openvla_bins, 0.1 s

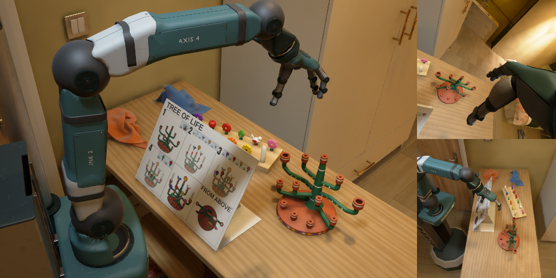R 205 -100 1011, -1 80 60, 92 -22 32, 96, tips 15 -12 123, 21 106 124, 4 106 125. Base. Camera 1015, 1 -80 -60

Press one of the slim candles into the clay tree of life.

128 128 128 128 128 128 255 128 128 128 128 128 128 128 128 128 128 128 139
